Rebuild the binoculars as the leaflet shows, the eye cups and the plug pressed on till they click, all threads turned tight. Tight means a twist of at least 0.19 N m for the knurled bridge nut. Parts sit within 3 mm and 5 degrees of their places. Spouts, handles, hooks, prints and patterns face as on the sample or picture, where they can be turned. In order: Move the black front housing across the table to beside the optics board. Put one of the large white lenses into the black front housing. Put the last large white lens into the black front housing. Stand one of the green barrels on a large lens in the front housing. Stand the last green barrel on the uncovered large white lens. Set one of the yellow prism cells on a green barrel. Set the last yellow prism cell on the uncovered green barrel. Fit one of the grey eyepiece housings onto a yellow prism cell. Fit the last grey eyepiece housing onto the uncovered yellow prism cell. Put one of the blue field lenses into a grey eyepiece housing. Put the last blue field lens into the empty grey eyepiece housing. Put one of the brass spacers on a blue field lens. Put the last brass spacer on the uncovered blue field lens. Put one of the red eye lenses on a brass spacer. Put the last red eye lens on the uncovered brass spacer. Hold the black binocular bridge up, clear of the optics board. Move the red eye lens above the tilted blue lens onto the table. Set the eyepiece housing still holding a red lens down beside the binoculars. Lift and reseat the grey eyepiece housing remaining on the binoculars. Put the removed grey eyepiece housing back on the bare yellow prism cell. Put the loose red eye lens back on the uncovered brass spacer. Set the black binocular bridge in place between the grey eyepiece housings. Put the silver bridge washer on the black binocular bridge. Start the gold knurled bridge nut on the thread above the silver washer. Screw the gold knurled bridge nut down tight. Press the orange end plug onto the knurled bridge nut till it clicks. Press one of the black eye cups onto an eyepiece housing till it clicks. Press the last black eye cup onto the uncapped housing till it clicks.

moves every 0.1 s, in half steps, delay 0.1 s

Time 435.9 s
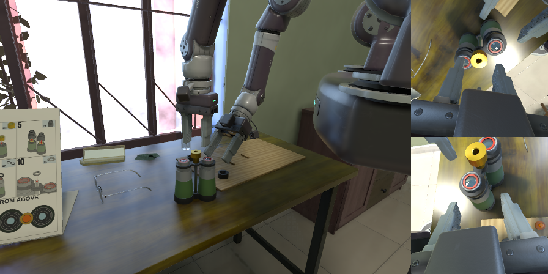C519 R508568403453571447433511574062e553463420 L495554392500600500592501460043e517440358

R494508530508530429460 L501482499499422499500
R494510533513532430489 L501482499499422499500
R494512533518534436500 L501482499500422500500
R496514531524532444500 L503484497500428500500
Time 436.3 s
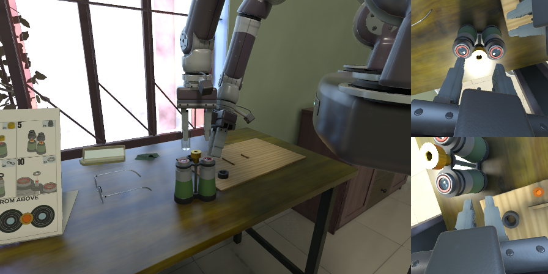C519 R507570409483590459463533587018e542455420 L494551392500600500599500515043e518438357

R494512530529530453500 L503486497500440500500
R494514530531528460500 L501490499500458500500
R494516530535530467500 L501492499500474500500
R491522533537538474500 L500496500500486500500
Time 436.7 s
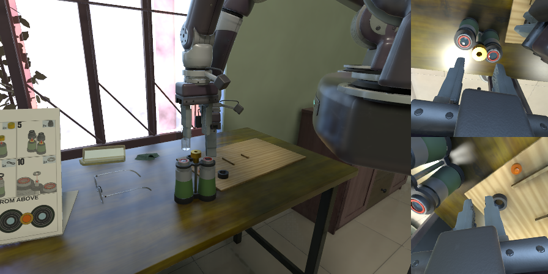C519 R505573416507597479492522597018e531455417 L495548392500600500586500551043e518436356

R486526536535550483500
R482530535525562496500
R482534532519568506500 L501498499
R481532529515564514500
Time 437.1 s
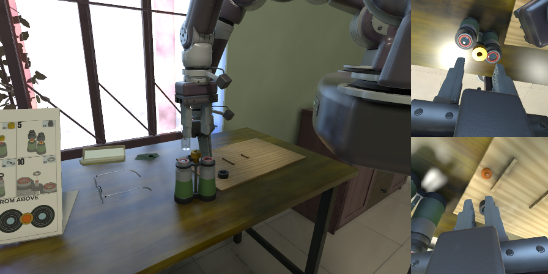C519 R502579423511599495531501595018e526460414 L494548392500600500583500555043e518436356

R483528525511554515500
R489520515506540514500
R495514509505526510500
hold
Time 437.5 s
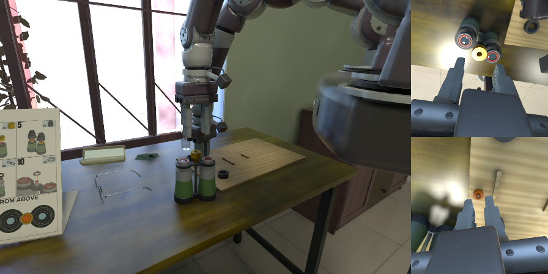C519 R499585428501600499562500578018e527465416 L494548392500600500584500555043e518436356

R500500500
hold
hold
R500504497 L494502500506494503490
R500510494 L485506502513484507500
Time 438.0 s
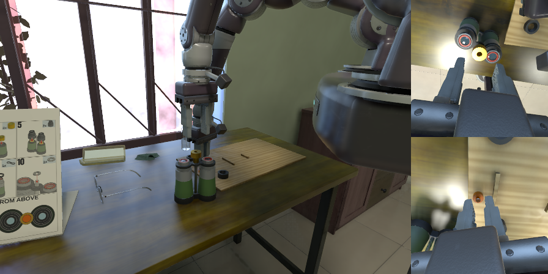C519 R498585428500600500564500577018e527465417 L494548392500600500583500555043e518436356

R500516494 L468510506523468513500
R500520494 L452512508533454517500
R500516497 L442508510542446519500
R501510499 L435504506545440519500
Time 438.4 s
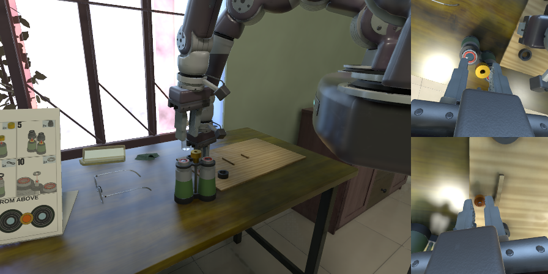C519 R498589427500600500564500577018e526468416 L487551394488598517567495574033e517436354

L435496503546442518500e484510482
R501500499500502500482 L441492500546448515500e482514484
L450490498543456512500e482514487
L459488498536466508500e484512491
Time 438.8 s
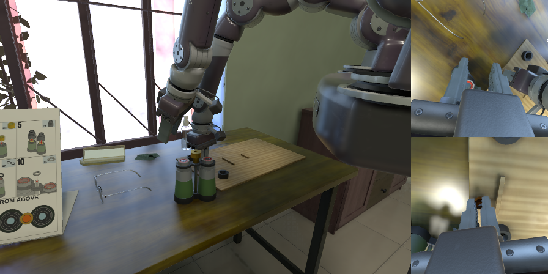C519 R498590427500600500565500576006e526470416 L474550395467586539536473589033e514438350

L475488501534476501500
L486486509537484496500
L493484513539488493500
L498482514538492491500
